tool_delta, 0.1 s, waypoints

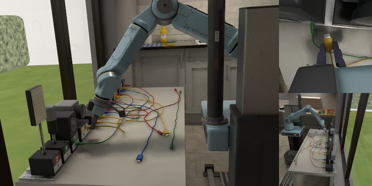R -202 387 991, -39 92 -6, -14 1 99, 18. Base. Camera 469, -2 26 97, 100 6 0

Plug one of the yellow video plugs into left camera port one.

R494513511493500516482 B500500500
